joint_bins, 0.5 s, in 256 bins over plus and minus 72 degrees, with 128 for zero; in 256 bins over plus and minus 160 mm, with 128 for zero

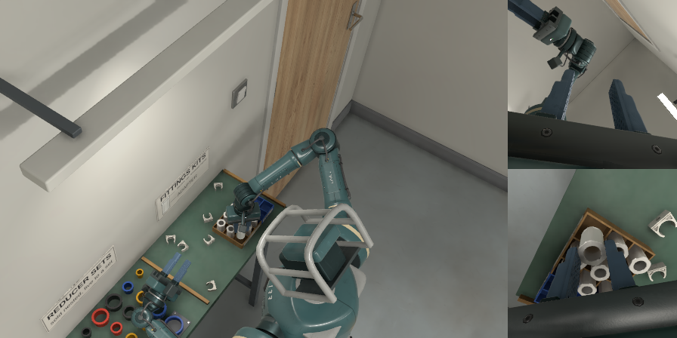R joints 115 50 -134 118 -87 62 107, 392 -235 97, 0 -1 -100, 70 71 -1, 30. L joints 15 4 -5 89 -67 82 -140, 445 30 200, -1 -94 34, 47 29 83, 42. Torso joints 476. Base. Camera -111 683 1764, 29 -55 -78, -83 -55 8

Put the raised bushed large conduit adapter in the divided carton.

107 131 139 125 113 129 132 44 128 128 128 127 128 128 127 97 130 128 128 128
